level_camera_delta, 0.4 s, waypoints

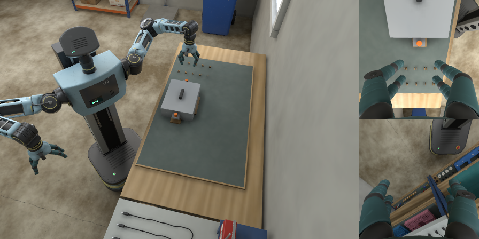R -583 991 515, 0 100 0, 78 0 63, 112, tips 19 -66 131, 19 66 131, -19 66 131, -19 -66 131. L 61 949 1160, 0 100 -1, -97 0 24, 59, tips 18 38 131, 19 -37 131, -19 -37 131, -19 37 131. Base. Camera 1135, 1 80 61, 100 -1 0

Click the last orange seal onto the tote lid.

R500500500 L501492505500500500501t500501500i500499500m500499500r500500500 B500500500
